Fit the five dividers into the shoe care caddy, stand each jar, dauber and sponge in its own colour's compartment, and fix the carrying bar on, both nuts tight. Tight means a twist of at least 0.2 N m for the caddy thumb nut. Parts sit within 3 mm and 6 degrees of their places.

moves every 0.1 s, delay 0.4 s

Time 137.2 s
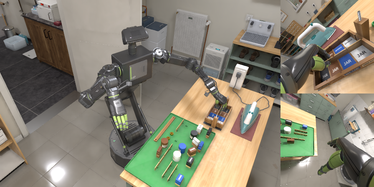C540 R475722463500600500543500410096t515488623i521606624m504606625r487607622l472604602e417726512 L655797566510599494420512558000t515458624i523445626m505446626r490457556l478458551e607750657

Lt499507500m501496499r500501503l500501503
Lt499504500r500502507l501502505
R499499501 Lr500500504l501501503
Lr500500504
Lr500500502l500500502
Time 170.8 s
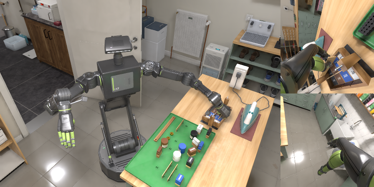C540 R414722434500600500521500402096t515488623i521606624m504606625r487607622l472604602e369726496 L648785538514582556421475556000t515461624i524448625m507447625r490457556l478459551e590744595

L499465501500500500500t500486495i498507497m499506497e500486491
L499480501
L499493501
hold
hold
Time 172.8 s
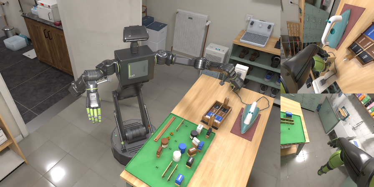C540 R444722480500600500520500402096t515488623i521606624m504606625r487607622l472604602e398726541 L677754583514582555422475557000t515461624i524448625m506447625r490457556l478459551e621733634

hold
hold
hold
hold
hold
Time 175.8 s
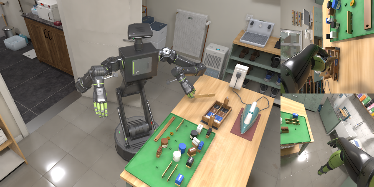C540 R448722487500600500520500402096t515488623i521606624m504606625r487607622l472604602e403726549 L592773571559580508485501599000t515461624i524448625m506447625r490457556l478459551e620753635

L495539501499501500500e495514509
L498523501t501485494m500505498
hold
hold
hold
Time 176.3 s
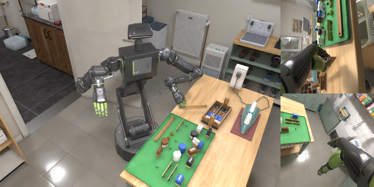C540 R448722487500600500520500402096t515488623i521606624m504606625r487607622l472604602e403726549 L583798571560580502492504600000t515461624i524448625m506447625r490457556l478459551e616764638

hold
hold
L502499502
hold
hold
hold
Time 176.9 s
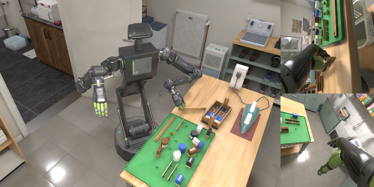C540 R448722487500600500520500402096t515488623i521606624m504606625r487607622l472604602e403726549 L583800571560580502492504600000t515461624i524448625m507446626r490457556l478459551e616765638

L500502501499500498500
L499506502498500497500
L499507502497500496500
L499507502497500496500t501490497i498506498m499505498
L499504502498500498500t500496499i499502499m500502499
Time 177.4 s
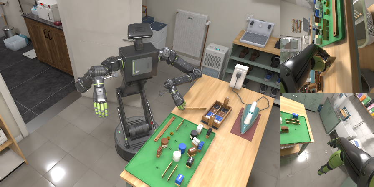C540 R448722487500600500520500402096t515488623i521606624m504606625r487607622l472604602e403726549 L583800571560580502492504600000t515461624i524448625m507446626r490457556l478459551e616764639

Lt500501500i500499500m500499500
L501499501t500503500i500497500m500497500
Lt500505500i500495500m500495500
Lt500506500i500492500m500493500r500500503l500500503
Lt500502500i500494500m500496499r500501503l500501503
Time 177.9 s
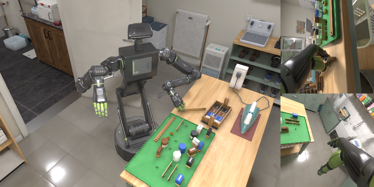C540 R448722487500600500520500402096t515488623i521606624m504606625r487607622l472604602e403726549 L583803572564577498492508599001t515462624i524447625m507446626r490457556l478459551e614767639

Li500497500r500502507l501502506
L501499501500500501500r500501503
L509499501500500505500r500500502l500500503
L516498502500501510500r500500502l500500502
L519497503501501513500
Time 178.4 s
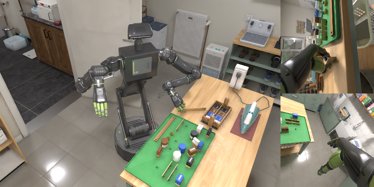C540 R448722487500600500520500402096t515488623i521606624m504606625r487607622l472604602e403726549 L583803572564577498492508599013t515467624i524439625m507439625r490459560l478460555e615767639

L520497503501501514500r500500502
L520497502500501513500r500500502l500500501
L519498502500501513500
L519498502500501513500
L519497502500501513500r500501501
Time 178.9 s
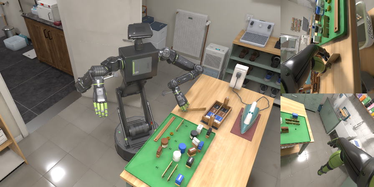C540 R448722487500600500520500402096t515488623i521606624m504606625r487607622l472604602e403726549 L590803572549587499492505600012t515467624i524439625m507439625r490459564l478461559e621758650

L519498502500501513500
L520498502500501513500
L520498503500501513500
L519497502500501513500
L519498502501501513500
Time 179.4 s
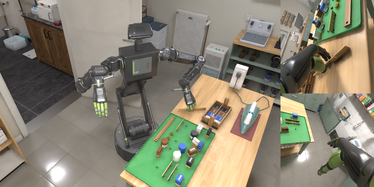C540 R448722487500600500520500402096t515488623i521606624m504606625r487607622l472604602e403726549 L600803573526597499493503600012t515467624i524439625m507439625r490460566l478461559e625745663

L518498502500501512500
L511498501500500508500
L503498501500500503500
L499499501
Lt500496500i500504500m500504500
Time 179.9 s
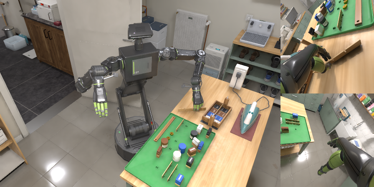C540 R448722487500600500520500402096t515488623i521606624m504606625r487607622l472604602e403726549 L609803574504600500494500600012t515467624i524439625m507439625r490460566l478461559e626738670

hold
Li500505500m500504500
Lt500497500i500505500m500505500
Lt500497500i500505500
Lt500497500i499505500m500505500
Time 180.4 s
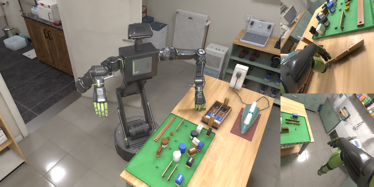C540 R448722487500600500520500402096t515488623i521606624m504606625r487607622l472604602e403726549 L610803574499600500494500600008t515465624i524441625m507441625r490460566l478461559e626736671

Lt501497499i499502499m499501499
Lt501490497i498504498m499503498r500499498l501500498
Lt502484494i498506497m499505497r500500497
Lm500506497r500500497l501499497
Li499508497m500507497r500500497
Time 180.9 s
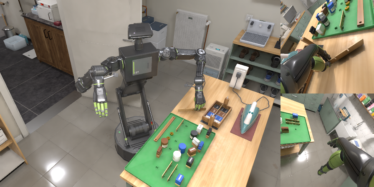C540 R448722487500600500520500402096t515488623i521606624m504606625r487607622l472604602e403726549 L610803574499600500494500600001t515463625i524447626m507447625r490460566l478461559e626736671

Lt502486495r500500497l500500498
Li498508497r500500497l500500498
Lr500500497l500500498
hold
Lr500499497l500499498
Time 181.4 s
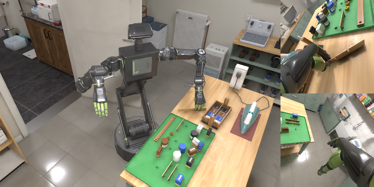C540 R448722487500600500520500402096t515488623i521606624m504606625r487607622l472604602e403726549 L610803574499600500494500600000t515460624i524447625m507447625r490460562l479460556e626736671

hold
hold
L499499501r500499499l500499498
hold
hold
